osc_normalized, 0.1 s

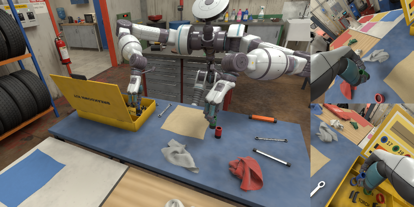R 780 -259 112, -1 1 -100, 100 6 -1, 18, tips 21 36 153, 30 76 154, 6 73 154. L 845 194 174, 0 0 -100, -96 27 0, 20, tips 22 -37 153, 30 -76 155, 6 -79 154. Base. Camera 1564 293 668, -76 -41 -51, -44 89 -7

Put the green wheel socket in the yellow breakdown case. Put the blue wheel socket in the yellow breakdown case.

[-0.003, -0.001, -0.029, 0.000, 0.000, 0.000, 0.94, 0.000, 0.000, 0.000, 0.000, 0.000, 0.000, 0.000, 0.000, 0.000, -0.023, -0.085, 0.004, 0.000, 0.000, 0.000, 0.91, 0.000, 0.000, 0.000, 0.000, 0.000, 0.000, 0.000, 0.000, 0.000, 0.000, 0.000, 0.000]
